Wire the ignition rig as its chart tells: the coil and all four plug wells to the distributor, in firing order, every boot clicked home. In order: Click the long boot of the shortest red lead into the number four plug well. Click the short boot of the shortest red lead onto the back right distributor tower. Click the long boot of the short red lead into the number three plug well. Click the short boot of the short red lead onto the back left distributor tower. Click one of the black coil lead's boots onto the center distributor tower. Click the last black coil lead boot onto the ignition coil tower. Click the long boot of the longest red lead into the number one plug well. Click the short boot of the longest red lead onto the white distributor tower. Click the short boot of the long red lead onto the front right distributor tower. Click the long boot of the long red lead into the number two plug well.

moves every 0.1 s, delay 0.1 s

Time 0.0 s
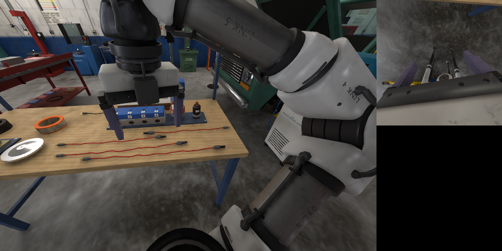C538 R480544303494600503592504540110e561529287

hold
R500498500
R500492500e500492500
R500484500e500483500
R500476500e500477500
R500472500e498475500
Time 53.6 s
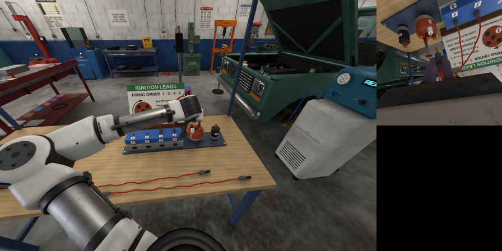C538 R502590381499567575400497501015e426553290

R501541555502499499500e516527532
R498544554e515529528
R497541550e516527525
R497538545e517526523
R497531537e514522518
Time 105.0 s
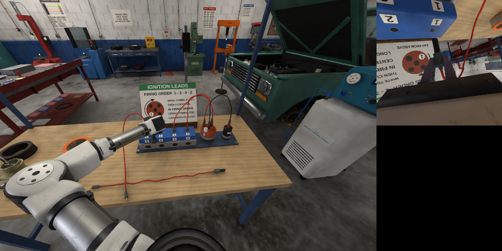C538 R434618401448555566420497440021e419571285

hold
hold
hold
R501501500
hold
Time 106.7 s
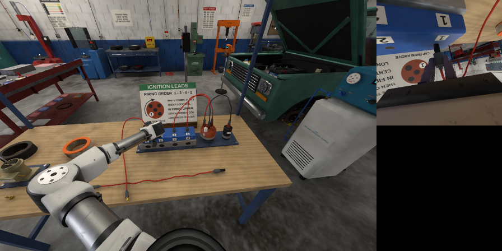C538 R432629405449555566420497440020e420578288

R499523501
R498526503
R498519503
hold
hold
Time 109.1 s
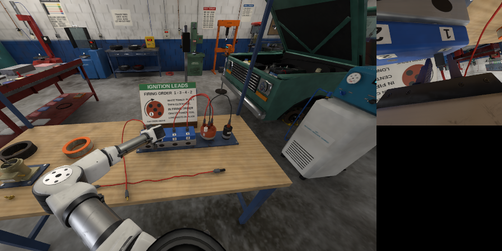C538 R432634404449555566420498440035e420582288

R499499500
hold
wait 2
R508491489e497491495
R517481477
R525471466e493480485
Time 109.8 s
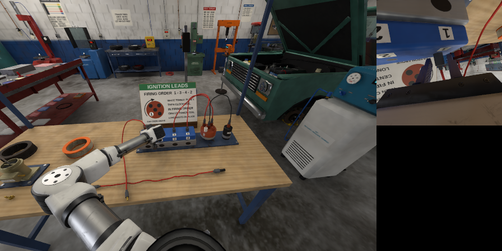C538 R433634403449555566420497440035e420581287

R528469460498500499500e493478483
R527465456493501496500e494470480
R523464452487501492497e494467476
R517465449481502489500e495469473
R511467447477502486500e495473470
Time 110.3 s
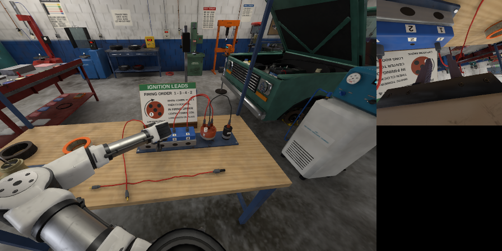C538 R445617383453563562419497441035e416568277

R501471445475502485500e495477466
R492476444475502485497e495483464
R481485445475502485500
R472495447475502484500
R465509452475502484500
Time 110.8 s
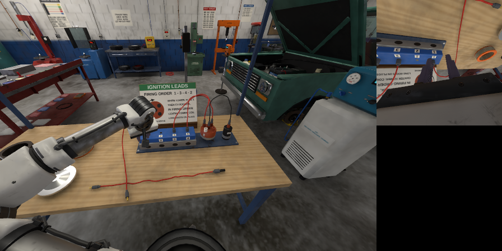C538 R445604355474591531416495446030e413558260

R462522457476502485500
R464534464475502485500e496515491
R469542469475503485500e499505500
R475549474475503485500e501500511
R481552478476502486500e501505518
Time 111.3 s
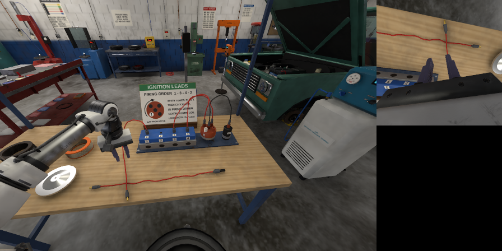C538 R428616334501599490412496452030e411565251

R488552482479501487500e502507526
R493550484482501489500e502511526
R497544488487501492500e501517519
R501535491492501495500
R501521495
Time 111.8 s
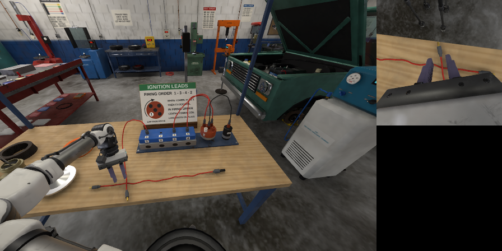C538 R422641325522588457411500455030e412570262

hold
hold
hold
hold
R503513496
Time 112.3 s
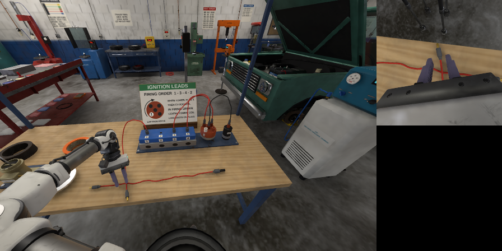C538 R422647323523586454410500455030e411573263

R506525491
R507530489
R506526490e499509495
R505521492e499508496
R503516493500501500500e499507495
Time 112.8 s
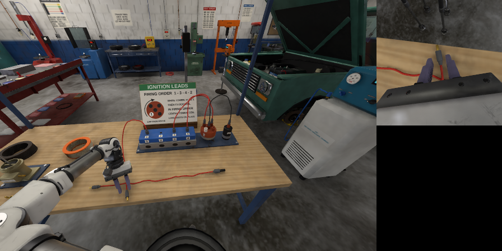C538 R424657320523586454410500455030e411578261

R501508496e498503497
hold
hold
R500500501500500500470
hold
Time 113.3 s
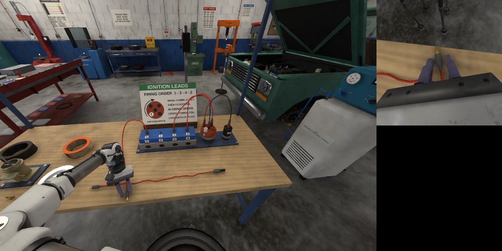C538 R425661318522586454410500456030e411580260

hold
hold
hold
hold
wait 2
R507486502503500501500
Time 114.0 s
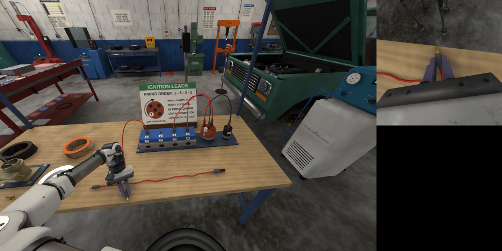C538 R425661318522586454410500456015e411580260

R516473506506501502500
R529464512512503503500
R541463517517504503500e500477487
R549463521521505504500e501476488
R553465523522505505500e502479494
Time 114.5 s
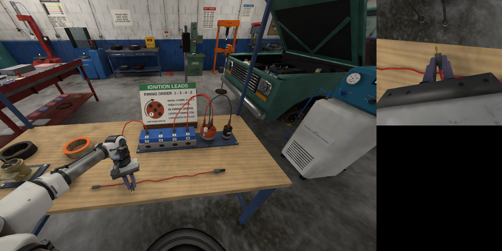C538 R436649323517593467409503460015e410572255

R556467525523505505500e502482498
R558467526524505505500
R558468527525506505500
R559468528525506505500e506485519
R559469528524506505500e509481527
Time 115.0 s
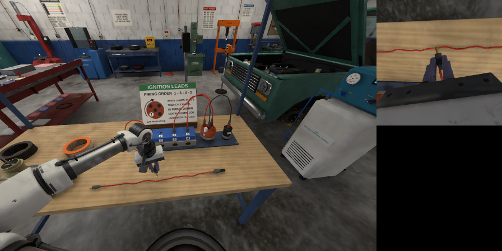C538 R464631335506600506405507471015e412563256

R559469528524506505500e511482533
R559469529525506504500e517481539
R559469530525506504500
R560469532524506505500e524494555
R560469533524506505500e529501560
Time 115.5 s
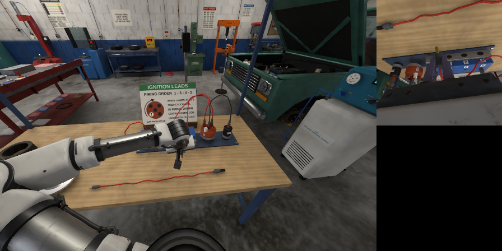C538 R494615350499588547402508484015e419553274

R558471537525505505500e536496559
R555474541525505505500e540501557
R547482549524505505500e537514552
R537494556521505505500e533519543
R521511561514503503500e524520531
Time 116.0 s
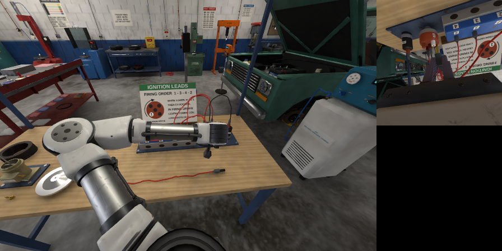C538 R523602371498561579400502496015e436554304

R507525561e519523523
R499531558502500501500e514524518
R497531553e512523515
R497527543e510520512
R497521532e507514508
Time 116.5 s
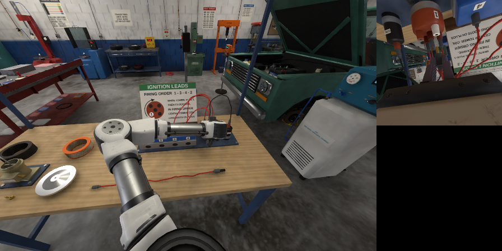C538 R529612400498550586400499498015e447565317

R497512518e504507504
Re501503501
hold
hold
hold
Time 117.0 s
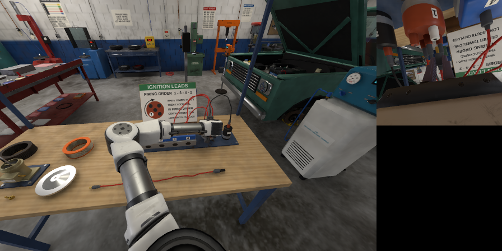C538 R528617409498550586400499499015e450569320

hold
R499501501
hold
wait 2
R500506499
R500512499
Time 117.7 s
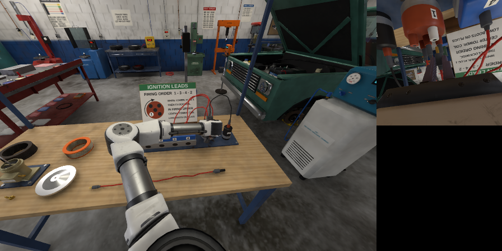C538 R528618409498550586400499498015e449569320

R500515499
R500513500
R500513500
R499515500
R499518502e500508501
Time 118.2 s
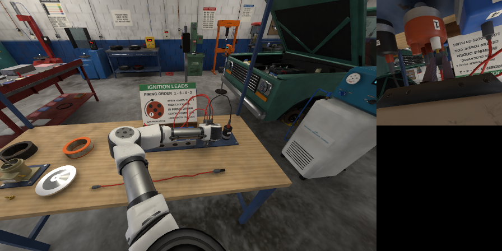C538 R528624409498550587400499499015e449573320

R499518503e502507502
R499517503e503504502
Re501505501
hold
hold
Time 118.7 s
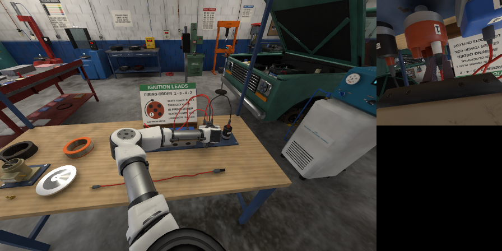C538 R528627409499548588400499499015e450576321

R499509502
R499505500
R499501500
R499499500
R499498500
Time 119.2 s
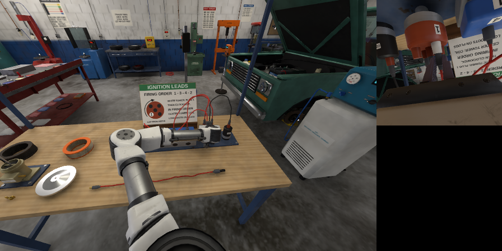C538 R528626409499550587400499499015e449575320

hold
hold
R499500500
R499501500500500500515
hold
hold
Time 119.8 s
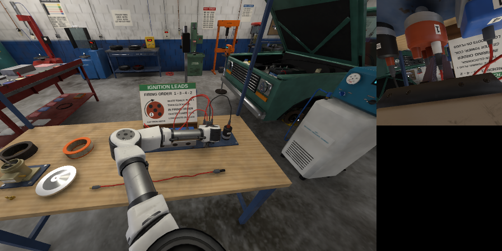C538 R528626409499550586400500499015e449576320

hold
R500501500
hold
hold
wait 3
R501499499e503494501
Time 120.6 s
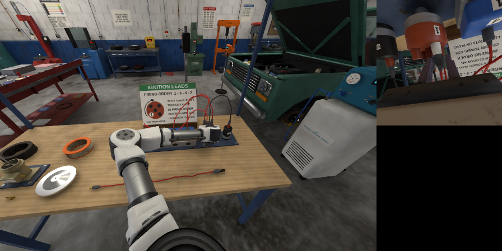C538 R528627409499551586400500499030e449576320

Re503494501
hold
hold
hold
R500492486
R501483470
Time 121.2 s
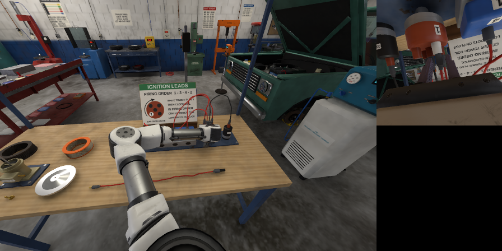C538 R528626409498551586400499499030e450573320

R500474456e486482488
R500470450e487478487
R500466446e487474485
R499465444498501501500e488473483
R492462446495504505500e483466475
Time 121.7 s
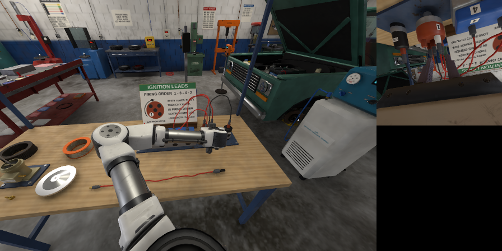C538 R529613387499551586400500499030e443565314

R482461450491507509500e476462463
R468466456487510512500e465480453
R456473462484512513500e458495444
R445482468483513514500
R439490472483513514500
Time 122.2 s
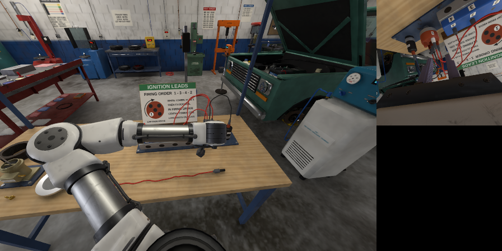C538 R517595363501565576402486514030e429553294

R436497475483513514500
R434501478484513514500e477507440
R432506480484513514500e484508447
R432509481483512514500e488508454
R433512482483512514500e492508462
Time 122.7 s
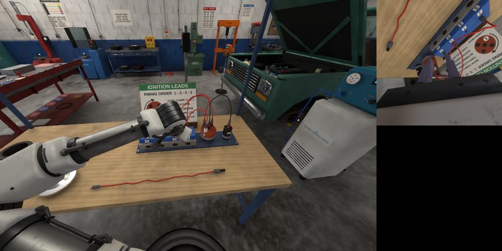C538 R485594350499584555414471542030e415556262

R433515483484512514500e495506467
R432517484484513514500e497504472
R433519484484512514500e499502478
R434522485483512514500e499500482
R434524486483512514500e500499487
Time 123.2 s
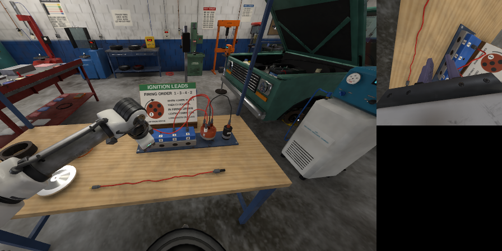C538 R451602341487594531434468568030e412559246

R435526486484512514500e500500489
R436529486484513514500e500500492
R438532487484513514500e500500497
R440535489484512515500e500499502
R443539490485512515500e499504506
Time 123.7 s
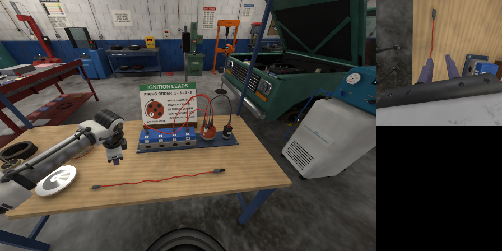C538 R418616333469595508459479588030e412560241

R446542490485513514500e498507507
R454545492486512513500e498509512
R463545494488509511500
R475541497492507508500
R484534498495505506500
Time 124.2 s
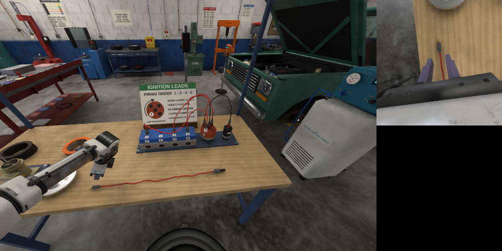C538 R393637328449586493481496598030e411563246

R492520499
hold
R499500500500500500500
R500500500
hold
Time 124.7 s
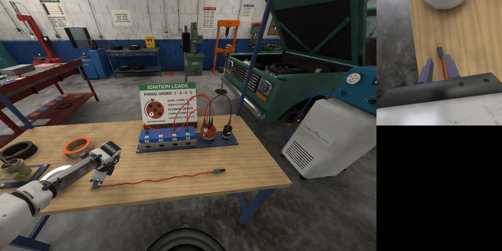C538 R389647327445583491485500599030e410568248

R499502501
R494513500
R488524499
R485529499
R486526499
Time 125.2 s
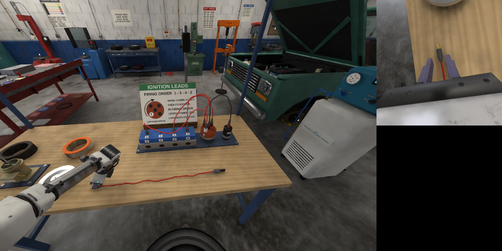C538 R385653327445583491485500599030e410571248

R490521499500501500500
R492515499
R495508499
R498503499e500499500
Re500498500
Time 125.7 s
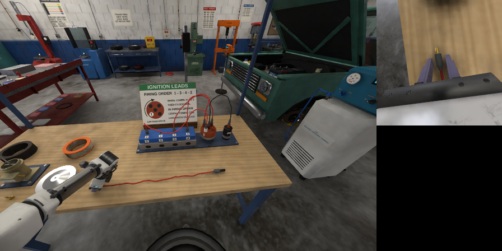C538 R381661327445583492486500599030e410577248

R501500500500500500470
hold
hold
hold
hold
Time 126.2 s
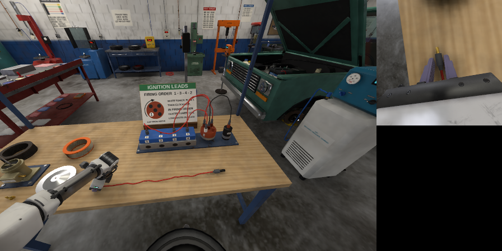C538 R381662326445583492486500599016e410577248

hold
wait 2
R504485501502499499500
R510469502504497497500
R522458504506495493500e502478490
R535457505508493490500
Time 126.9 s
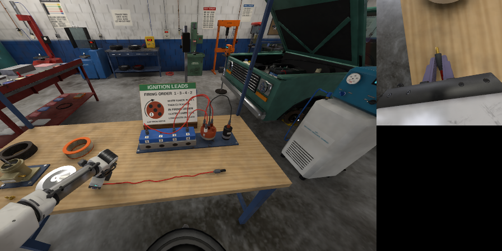C538 R383656327446584493484498599014e410574247

R547458508511491488500
R554460509512489486500
R559464510513489485500e501495493
R562467511513489485500e500498495
R564469512513489486500e500499500
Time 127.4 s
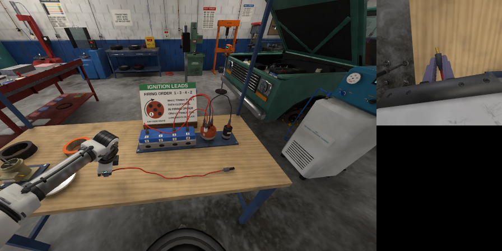C538 R407634331465594503467484593014e411567241

R565471512513489485500e500503504
R565473513513489485500e499506506
R566474514514489485500e499506509
R567475514514489485500e499505512
R567476514513489485500e499505517
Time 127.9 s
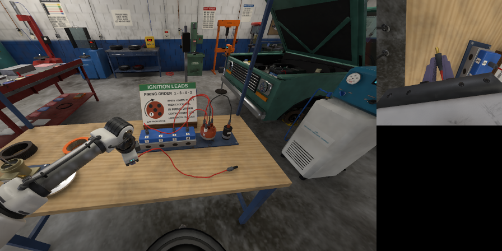C538 R439619338486597522445474579014e410568243

R567476515513489485500e499505521
R567477515514489485500e501503525
R567477516514489485500e502500529
R566478516514489485500e504499534
R566478517514490485500e507498540
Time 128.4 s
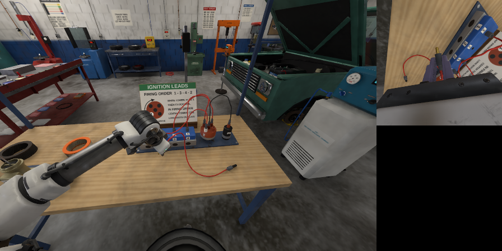C538 R474607346503590543424474559014e411569255

R566479518514490485500e512494546
R566479519513489485500e515491551
R565480521514489485500e522491556
R564482524514489485500e527493559
R563485528514489485500e534496562
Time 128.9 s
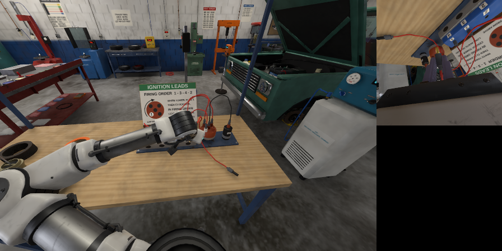C538 R507596355514575565409484538014e418565280

R557492536513490485500e539503559
R549501544512491487500e539511553
R533516551508494492500e533518541
R520528555504497496500e526523530
R512536557e521526523
